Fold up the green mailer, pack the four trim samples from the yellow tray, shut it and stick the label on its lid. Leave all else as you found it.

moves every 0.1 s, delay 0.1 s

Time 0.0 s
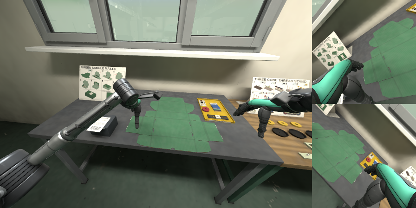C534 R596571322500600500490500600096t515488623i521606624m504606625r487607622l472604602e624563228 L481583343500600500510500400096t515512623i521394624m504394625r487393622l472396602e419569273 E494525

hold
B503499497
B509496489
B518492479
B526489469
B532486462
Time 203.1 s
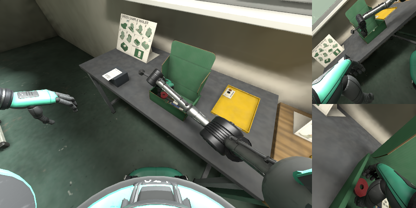C553 R514621363500600500561500579063t515508624i521586626m504586625r487586621l473588609e553581277 L411585300500600500429500430067t515494624i521412625m504412625r487411621l473409609e381558205 E500547

Re485509489
Re485508489
R500499500
hold
hold
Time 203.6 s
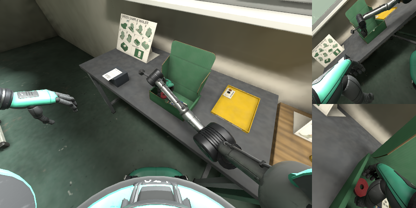C553 R513621363500600500561500579063t515508624i521586626m504586625r487586621l473588609e547584273 L411585300500600500429500430067t515494624i521412625m504412625r487411621l473409609e381558206 E500547

R501489500e504498504
R502476499501500500500e509495507
R505462495502500502500e514497505
R509456489503499504500e517501500
R513453481505499506500
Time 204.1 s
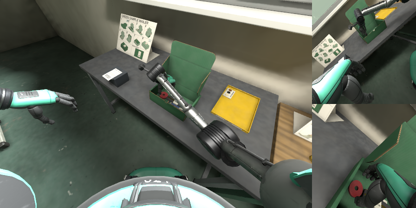C553 R515608361498600503561499579063t515508625i521586626m504586625r487586621l473588609e552583274 L411585300500600500429500430067t515494624i521412625m504412625r487411621l473409609e381558205 E500547

R515457473506498507500
R515471461505498507500
R514486451505498506500
R515496446504498505500
R519499447503499504500
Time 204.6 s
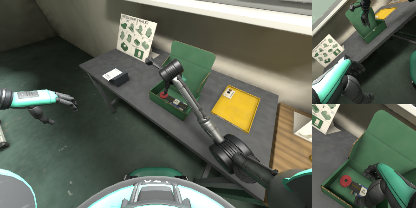C553 R521595344488598512559497581063t515508625i521586626m504586625r487586621l473588609e561590265 L411585300500600500429500430067t515494624i521412625m504412625r487411621l473409609e381558205 E500547

R526501450
R532502454500500501500t500497500i500503500m500503500r500503500l500501500
R538502458t500491500i500509500m500509500r500509500l500506498
R541501463t500486500i500514500m500514500r500512500l499511495
R547501476t500484499i500512500m500515500r500514500l500509496
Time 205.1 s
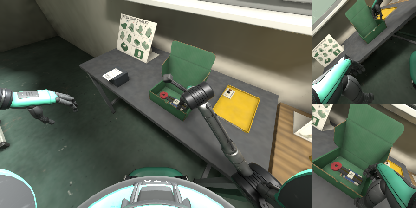C553 R535595321484598515558497581075t515502625i521592626m504592625r487592622l473592608e576597244 L411585300500600500429500430067t515494624i521412625m504412625r487411621l473409609e381558205 E500547

R552501489t500490499r500511500l500507497
R555501498498501499500i500505499l499507497
R555501500498502498500l499506497
R555501498498502497500
R555500495498502497500
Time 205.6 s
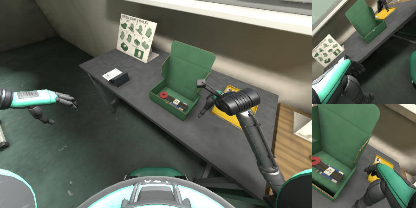C553 R561596317485598513559498581096t515490624i521604625m504604625r487605622l472602604e590593228 L411585300500600500429500430067t515494624i521412625m504412625r487411621l473409609e381558205 E500547

R555500495498503497500
R554501498497503497500
R551503510497503497500
R549504522497503497500
R547504529497504496500
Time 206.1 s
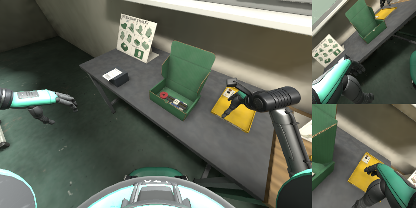C553 R588597317490599509562499578096t515490624i521605625m504604625r487605622l472603603e597589220 L411585300500600500429500430067t515494624i521412625m504412625r487411621l473409609e381558206 E500547

R546504531497503496500e515489524
R544503534498503496500
R540503538498503497500
R532503543498503497500
R525503549499502497500
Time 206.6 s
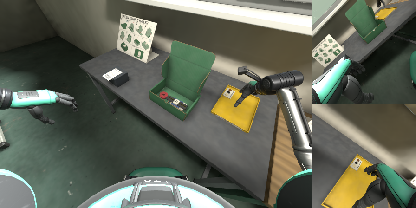C553 R610599334495600504566501575096t515490624i521605625m504604625r487605622l472603603e603584233 L411585300500600500429500430067t515494624i521412625m504412625r487411621l473409609e381558206 E500547

R522502552499502497500
R520502552499502497500
R518501549499502498500
R516501543500502498500
R512501534
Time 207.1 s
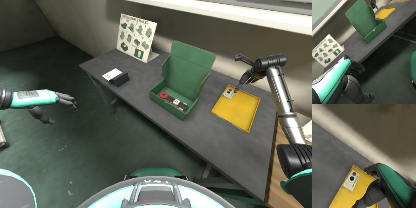C553 R622600358498600500569501573096t515490624i521605625m504604625r487605622l472603603e602577256 L411585300500600500429500430067t515494624i521412625m504412625r487411621l473409609e381558205 E500547

R509501525501501498500
R504500514
hold
R499500500500500499500
R499500500
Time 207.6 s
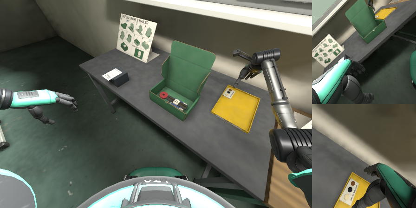C553 R625601366499600500570500572096t515490624i521605625m504604625r487605622l472603603e599572266 L411585300500600500429500430067t515494624i521412625m504412625r487411621l473409609e381558205 E500547

hold
hold
hold
R500508500
R499517500501500499500
R499527499
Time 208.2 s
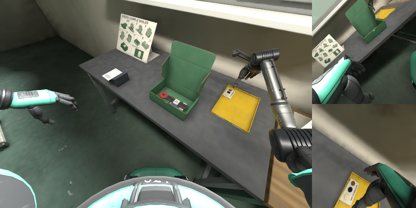C553 R625601366500600500569500572096t515490624i521605625m504604625r487605622l472603603e599572266 L411585300500600500429500430067t515494624i521412625m504412625r487411621l473409609e381558206 E500547

R499531500501500499500
R500532500501500499500
R499529500
R500523500
R500517500
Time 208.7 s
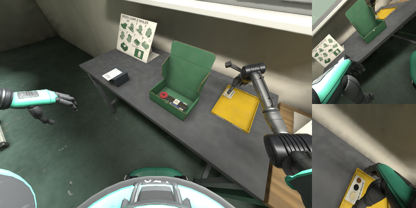C553 R625616366502600501569498572096t515490624i521605625m504604625r487605622l472603603e596577263 L411585300500600500429500430067t515494624i521412625m504412625r487411621l473409609e381558205 E500547

R500510499
hold
hold
hold
hold
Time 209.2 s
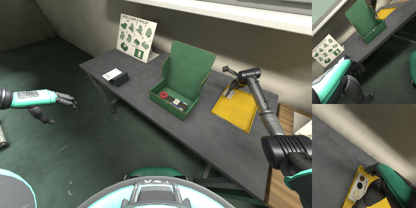C553 R624621366502600502569498572096t515490624i521605625m504604625r487605622l472603603e595578263 L411585300500600500429500430067t515494624i521412625m504412625r487411621l473409609e381558206 E500547

hold
R500502500
R500504500
R500506500
R500506500
R500506500
R500506500
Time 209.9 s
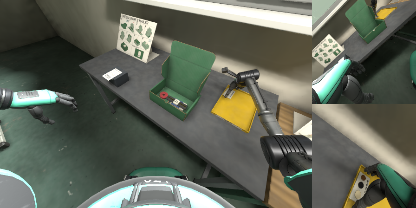C553 R624623366502600502569498572096t515490624i521605625m504604625r487605622l472603603e595578263 L411585300500600500429500430067t515494624i521412625m504412625r487411621l473409609e381558205 E500547

R500506500
R500506500
R500506500
R500507500
R500500500m500501500
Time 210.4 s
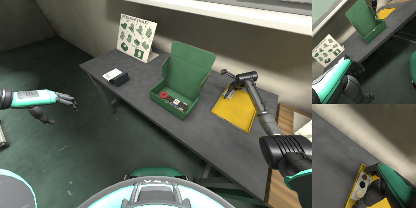C553 R625625367502600502569497572096t515489623i521605625m504604625r487605622l472603603e595578263 L411585300500600500429500430067t515494624i521412625m504412625r487411621l473409609e381558206 E500547

hold
hold
hold
hold
hold
